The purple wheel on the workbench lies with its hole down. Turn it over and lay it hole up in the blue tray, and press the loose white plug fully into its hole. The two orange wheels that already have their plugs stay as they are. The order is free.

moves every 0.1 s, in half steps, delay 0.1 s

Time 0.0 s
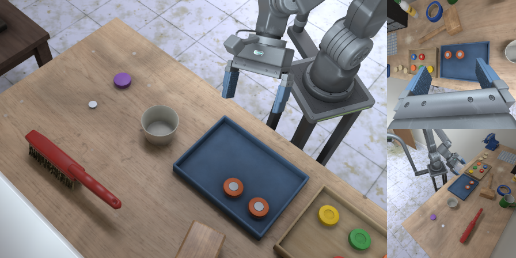C557 R536661368484574434418527550094

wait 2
R500500500500500500474
R494502506
R483504513500502502500
R460512530500504504500
R439518547500508506500
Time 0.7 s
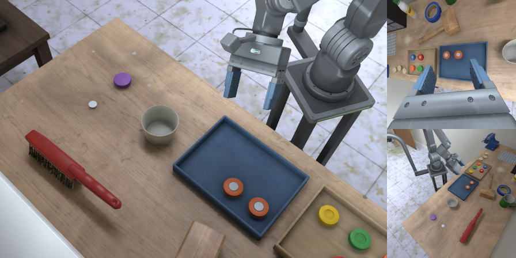C557 R534662370483573434418526551068

R424524560500510508500
R418528563500510508500
R414532565499510510500
R414534567499510510500
R414536567499512510500
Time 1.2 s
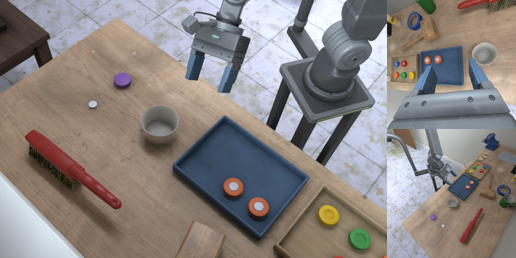C557 R513669386472571436421521557068

R416538565499512510500
R416540563501512510500
R418542563501514512500
R420546564499514512500
R420550564499514512500
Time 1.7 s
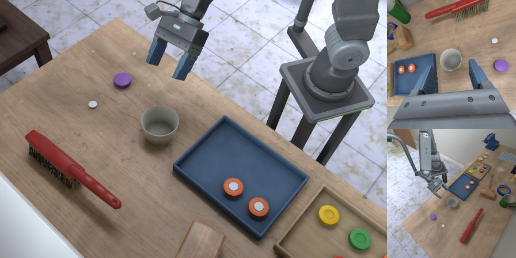C557 R491679403459568439426514566068

R422552562499516512500
R424556560499518514500
R427562558499518516500
R431566554499520518500
R443568545499520518500
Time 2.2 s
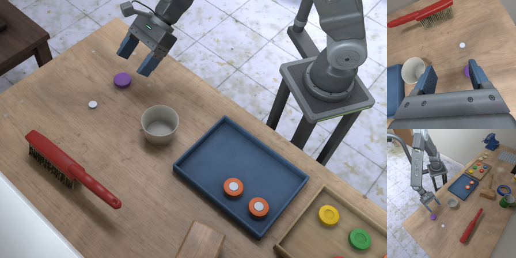C557 R471694419443561446435506576068

R458564536499520516500
R475550521499514512500
R487532509
R496516502
R500506500
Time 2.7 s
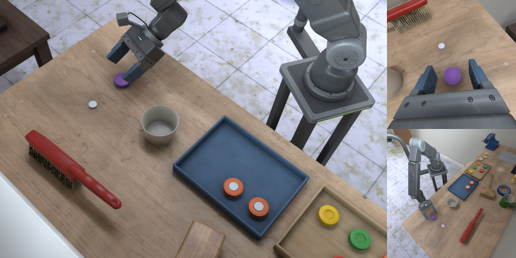C557 R463707426431555453444500583068

hold
hold
R500504498
R500508496
R500510496
R500510496
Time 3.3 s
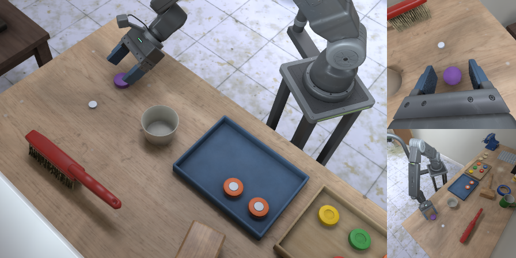C557 R464709426431555453444500583068

R500512496500500500488
R500512496
R500512498
R500510500
R500512500
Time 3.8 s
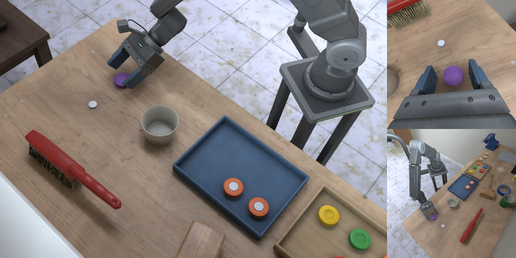C557 R464712425431555453444500583060

R500512500
R500512500
R500510500
R500508500
R500508500
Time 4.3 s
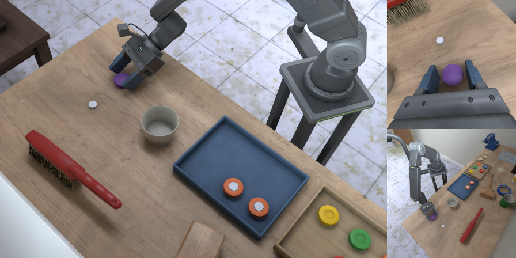C557 R464715425431555453444500583056

R500508500
R500500500
hold
hold
hold
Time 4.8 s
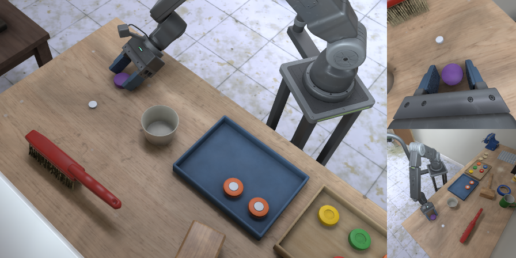C557 R464715425431555453444500583056

hold
hold
R500498500500500500479
hold
hold
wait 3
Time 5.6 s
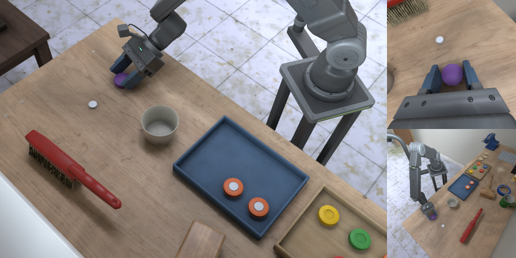C557 R464715425431555453444500583046

hold
hold
R500496498504498496500
R500492498509498490500
R500488498515496483500
R500486498521496477500
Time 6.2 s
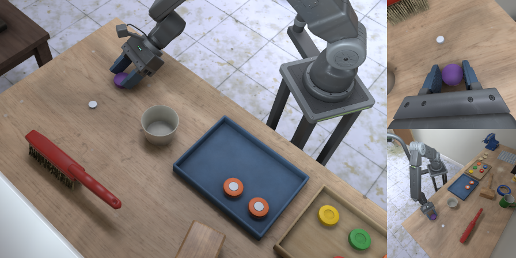C557 R464714425433558454443500582045

R498486498526494473500
R498488498528494474500
R498492500528496474500
R498492500528496474500
R498492500526494471500
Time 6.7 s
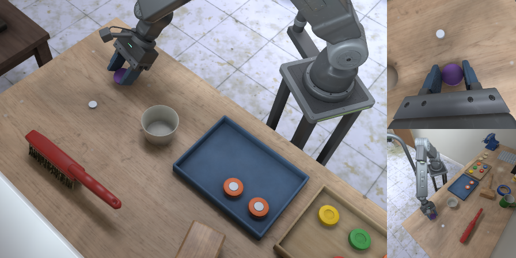C557 R463711424451580466438496579045

R500494500526494471500
R500498500528496472500
R500498500528496474500
R500500500526494473500
R500500500526494473500
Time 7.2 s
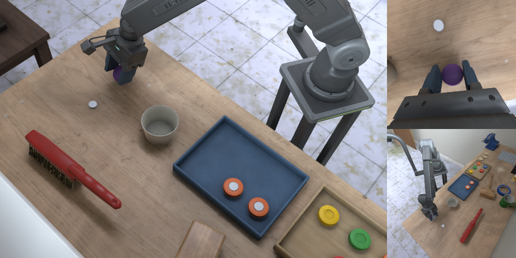C557 R463709424474595485433494574045

R500502500528494474500
R500502502528494474500
R502504502526494473500
R502506500526496473500
R502508500526496473500
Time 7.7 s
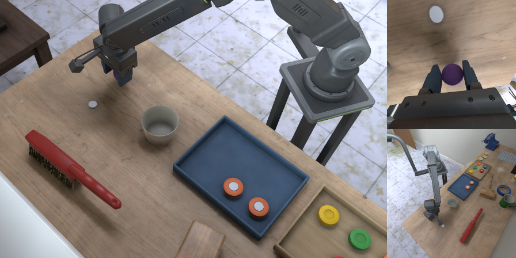C557 R463710424499600507428494569045

R502508500526494473500
R502510502526494473500
R502512500526494473500
R502512502523494475500
R502512500521494477500
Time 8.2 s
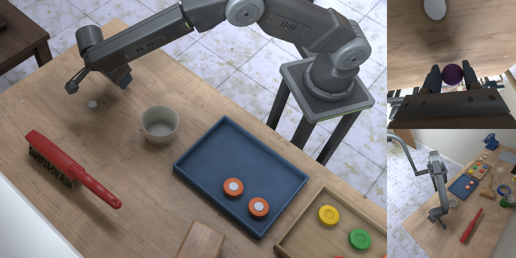C557 R464712424522593530423497564045

R500512500515496483500
R500512500511498489500
R500510502506500494500
R500506500502500496500
R500502500
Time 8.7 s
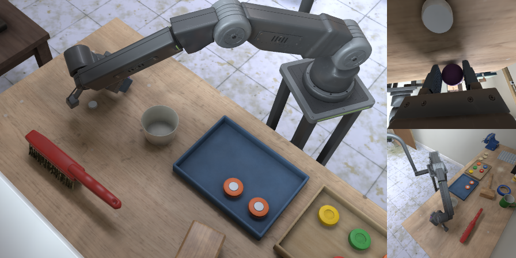C557 R464715424533584543421500562045

hold
hold
R500500500500500500512
hold
hold
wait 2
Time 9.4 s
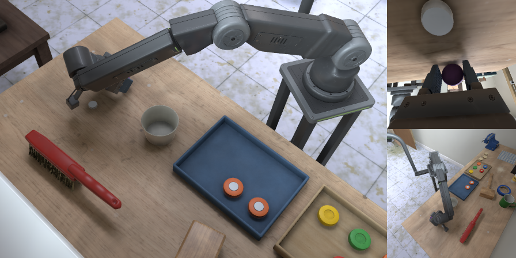C557 R464715424534584543421500562051

hold
R500500500500500502508
R500500500496500504500
R500500498490500507500
R498500498481500515500
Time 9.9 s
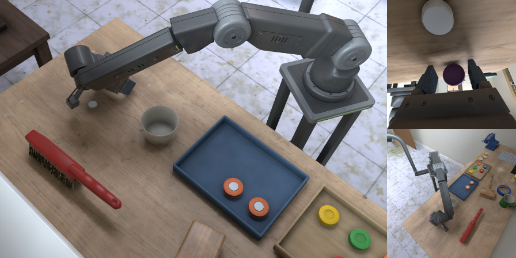C557 R464715424531586540421500562065

R498500498473500520500
R500498500469500524500
R500500500469500524500
R502500502469500524500
R502500504469500524500
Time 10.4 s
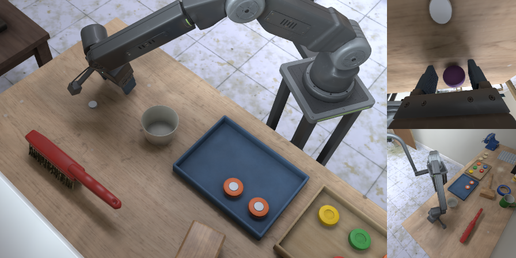C557 R464715424514597518421500562065

R502498504469500524500
R504498504469500522500
R504498504469500522500
R504500504471500524500
R504500506471500524500
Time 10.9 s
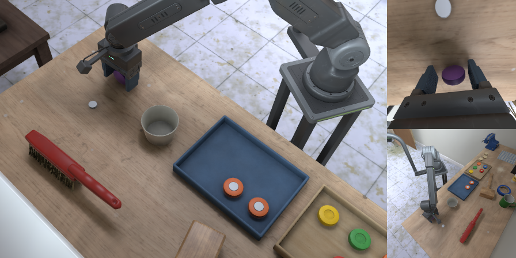C557 R465715425493599490421500562065

R506498506469500524500
R506498506469500524500
R504498504469500524500
R504500504469498522500
R504500504469498522500
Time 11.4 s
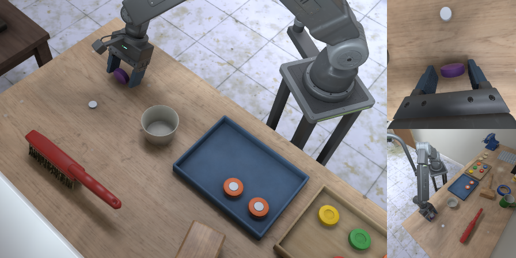C557 R466715427470587461421500562065

R502500502469498524500
R502498500469500524500
R500498500469500522500
R500498500473500520500
R500500500479500517500
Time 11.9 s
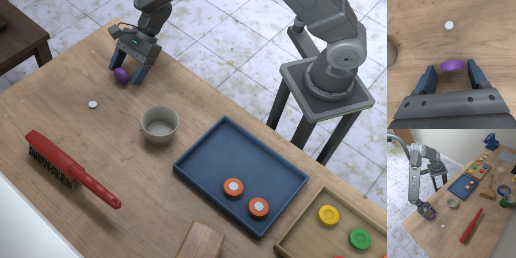C557 R466715427454566441421500562065

R500498498483500513500
R498498498490498507500
R498500500494500504500
R500500500498500502500
hold
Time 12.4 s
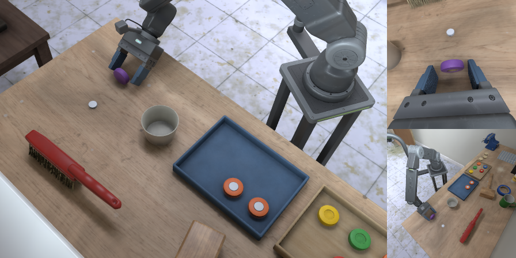C557 R466714427449557435421500562065

hold
hold
R498500502500500500470
R496500504
hold
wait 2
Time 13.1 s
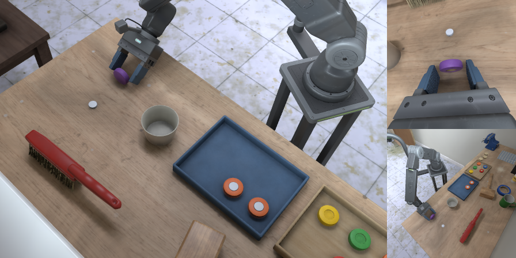C557 R466714427449557435421500561054

hold
hold
hold
R502492500
R502480498504498498500
R506454494514496495500
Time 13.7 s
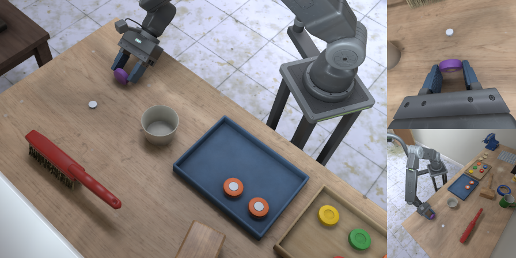C557 R466714427449557435421500561045

R513432489523494489500
R523422479529494486500
R534428472533492484500
R542436462535492484500
R549442457535492484500
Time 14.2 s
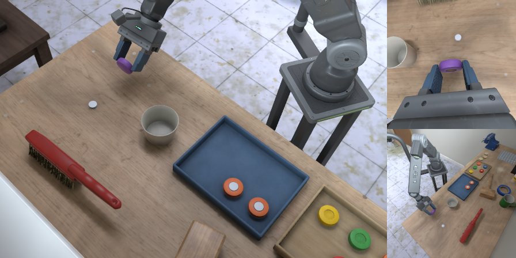C557 R471698423459574446418496557045

R555450451535492484500
R559458445535490484500
R565466442535490484500
R570472438535492484500
R572482436535492484500
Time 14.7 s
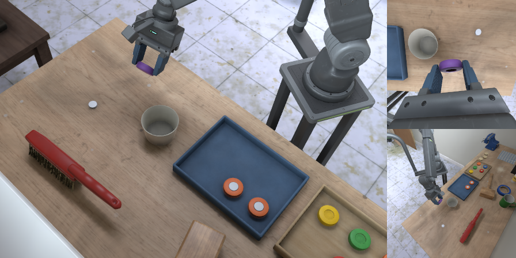C557 R487685408476593473412491546045

R572490434535492482500
R574498434535492482500
R574504434535492484500
R572514434535492484500
R568520436535492484500
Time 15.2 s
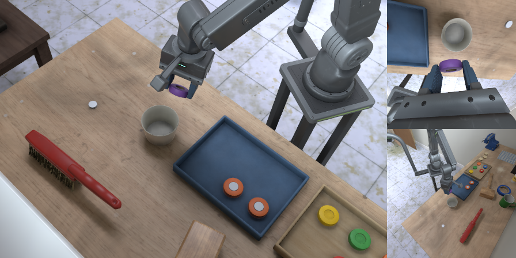C557 R504683392490599500408491537045

R566530438535492484500
R561538441535492484500
R555548447533492484500
R549556453533492484500
R544566460535492482500
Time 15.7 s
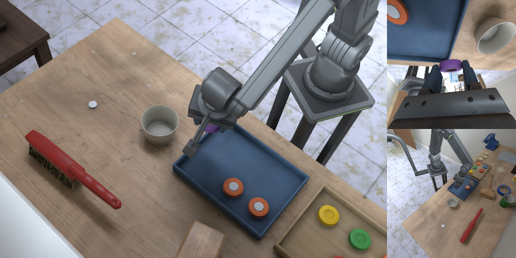C557 R521691377503595531404494528045

R536574466533492484500
R525576475525494487500
R515570485517496491500
R506550492508498496500
R502532498
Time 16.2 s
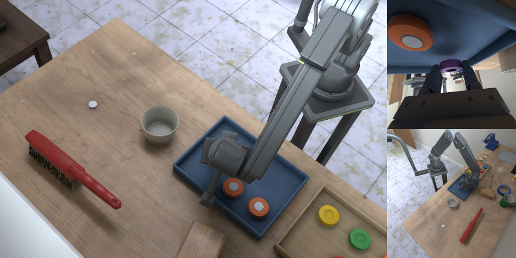C557 R529710369512583555402500521045

R500516498500500500500
R500508500500500498512
R500502500500500500500
R500502500
R500502500
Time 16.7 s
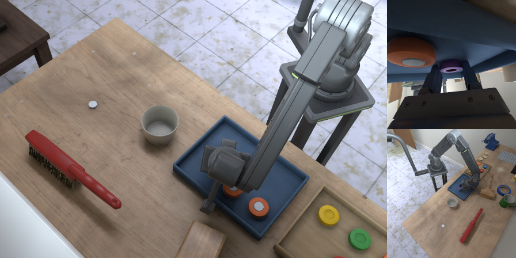C557 R529714368512582556402500521049

hold
hold
R498490500496500502500
R496480502492502504500
R486468505484506507500
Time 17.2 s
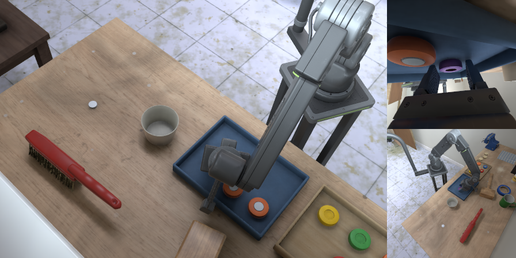C557 R529713368511583555402499521057

R473462509475508513484
R459458514469510516500
R451462519467510518500
R438468527467512518500
R430472530467512516500
